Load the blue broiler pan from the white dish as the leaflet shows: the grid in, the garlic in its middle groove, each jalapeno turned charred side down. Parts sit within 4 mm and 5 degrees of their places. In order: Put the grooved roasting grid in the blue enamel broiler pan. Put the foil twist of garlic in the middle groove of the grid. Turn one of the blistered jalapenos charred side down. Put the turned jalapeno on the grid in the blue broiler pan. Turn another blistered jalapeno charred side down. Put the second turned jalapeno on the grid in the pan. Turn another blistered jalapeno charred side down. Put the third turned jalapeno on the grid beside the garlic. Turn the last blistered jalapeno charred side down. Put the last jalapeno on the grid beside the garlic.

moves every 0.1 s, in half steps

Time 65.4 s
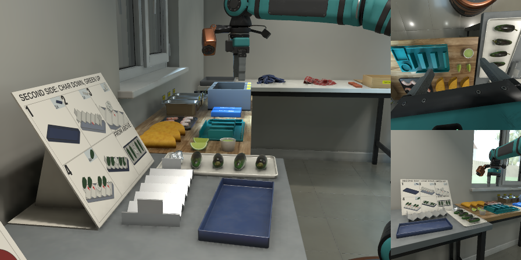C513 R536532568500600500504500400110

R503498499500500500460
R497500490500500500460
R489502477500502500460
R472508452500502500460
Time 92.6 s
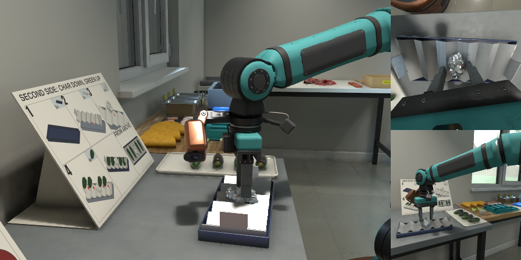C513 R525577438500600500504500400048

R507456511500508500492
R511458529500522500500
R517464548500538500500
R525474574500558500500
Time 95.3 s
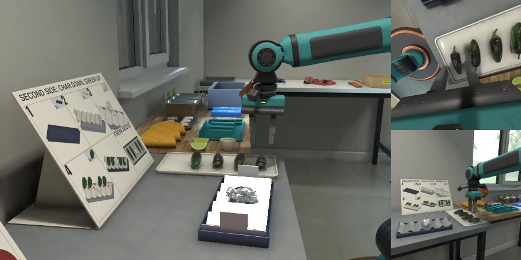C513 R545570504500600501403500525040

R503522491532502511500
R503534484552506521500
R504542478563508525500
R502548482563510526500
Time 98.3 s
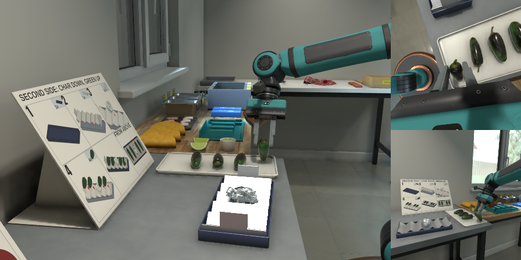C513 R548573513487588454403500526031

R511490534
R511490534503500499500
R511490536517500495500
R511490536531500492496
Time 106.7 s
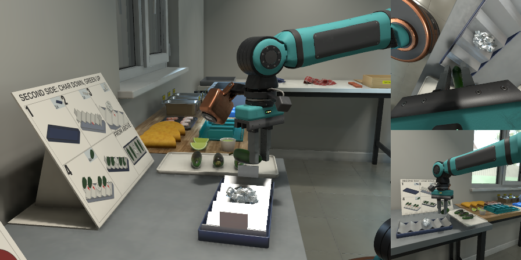C513 R535567453502600499423501436024

R469500324496424499500
R468502327496426499500
R470506339496432499500
R474508357496440499500
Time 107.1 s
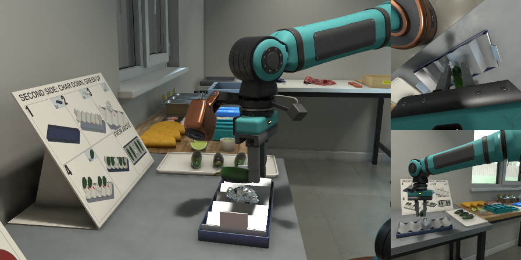C513 R530568426503600500455501411024

R482508390496452499500
R488506421498466499500
R493502455498480499500
hold
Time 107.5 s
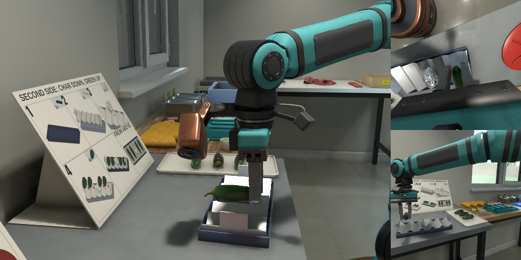C513 R527569411504600500476501403024

hold
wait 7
R501498503
hold
hold
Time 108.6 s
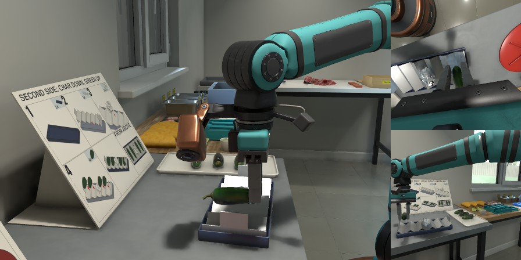C513 R527569410504600499477500403024

hold
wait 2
R503510503
R505526504500498500500
R505546504
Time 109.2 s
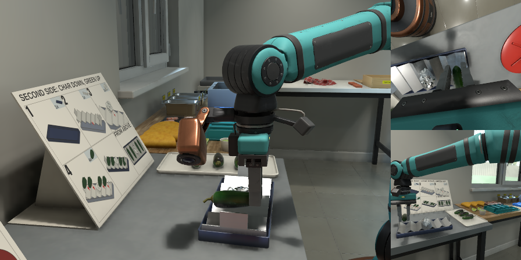C513 R527572410505600499478500403024

R504558501
R502552501
R502536501497500501510
R501518503497500501503
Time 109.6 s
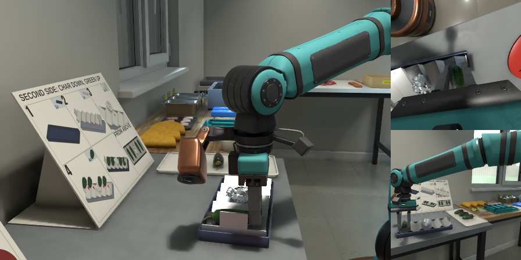C513 R527580410505600499478500402034

hold
hold
hold
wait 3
R502494501
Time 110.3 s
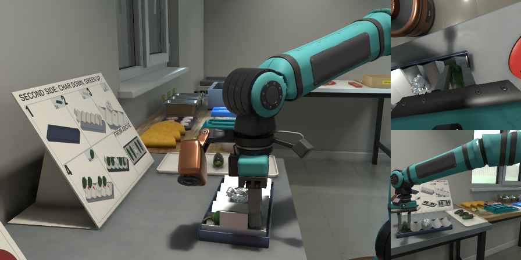C513 R527581410504600498478499402027

R502486501
R501476503
R503466503
R502456507500498500500
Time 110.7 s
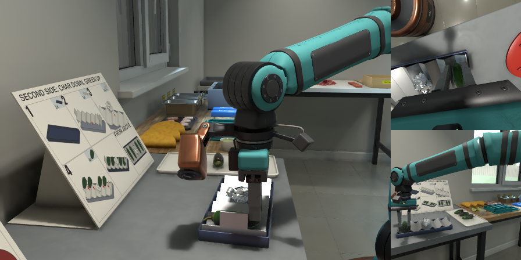C513 R527577410504600498478499402027

R504452514500494500513
R504454537500484500500
R505462563500474500500
R506472602502460501500
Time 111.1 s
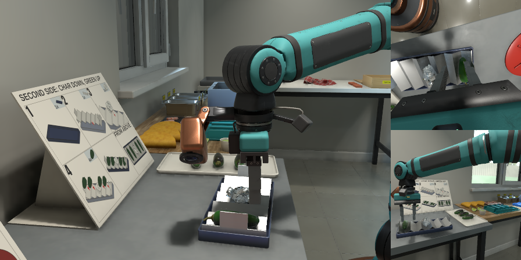C513 R527571417504600499487499401040

R509482630501446503500
R510490656501436503500
R512494670499430502500
R512496676499428502500
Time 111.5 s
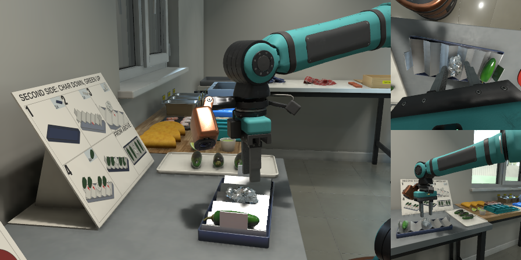C513 R528569440503600500522499402040

R511498678499426502500
R511498678501426503500
R511498678501426503500
R511498678501426503500
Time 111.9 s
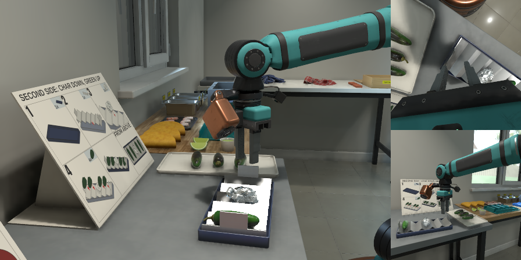C513 R530569468502600500559499419040

R511498678501426503500
R511498678501426503500
R513498674499426502500
R513498662499432502500
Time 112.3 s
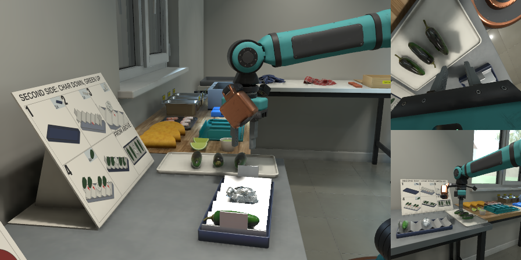C513 R532569496501600499586499449040

R511498644500440500500
R507500613502454501500
R505500582502466501500
R504500548
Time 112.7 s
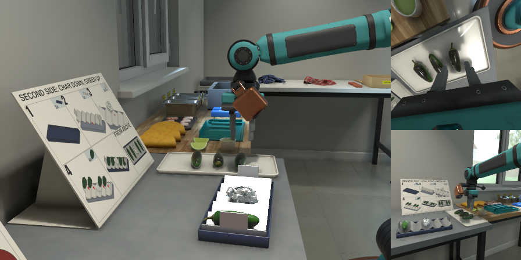C513 R533569513500600499596500472040

hold
hold
hold
hold
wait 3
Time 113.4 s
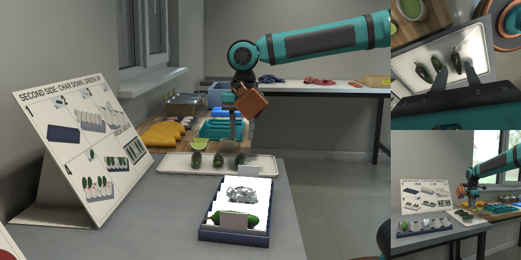C513 R533569515500600500597500474040

R501498498
hold
hold
R503498499
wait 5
R503508503491498514500
R507520509478498526500
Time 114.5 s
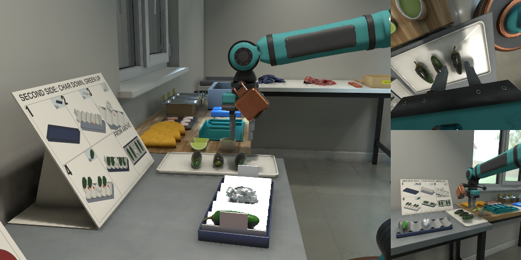C513 R533570515497600497597502475040

R512536515462494546500
R515546518451492559500
R508554513456492559500
R500558506464492549500
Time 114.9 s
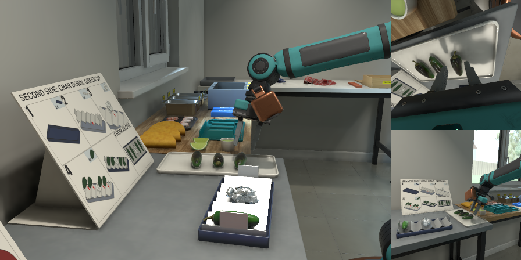C513 R534578517471592473594523476040

R492550499479496531500
R491538495490498516497
R494522494497500508496
hold
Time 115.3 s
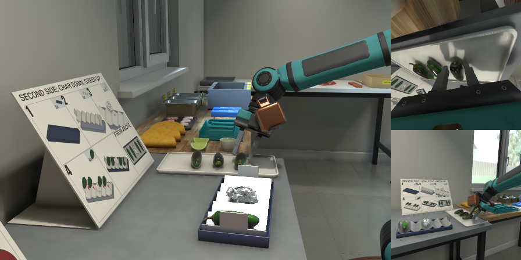C513 R533584517462586467592531475036

R501502498499500502497
hold
R503498499500500500497
hold
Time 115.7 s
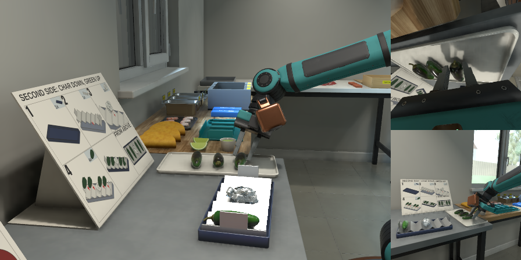C513 R533584516462586467592531475031

hold
hold
R502498501
R502498501500500500496
R502498501500500500509
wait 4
R503492499515500488500
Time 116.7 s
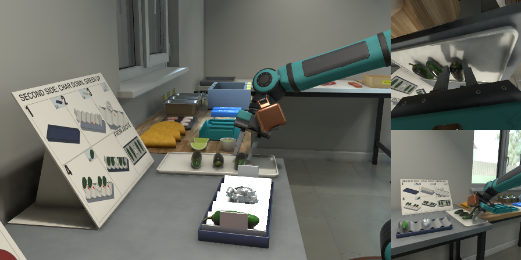C513 R533584517462586467592531475031

R501484496531500477500
R500474489548502466500
R498468482558506461500
R494462475563508459500
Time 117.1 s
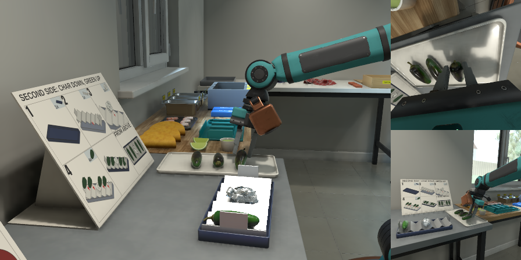C513 R533581515479597491596519480031

R494460470566512458500
R492460468568514458500
R492460468569516461500
R490464467567514466500
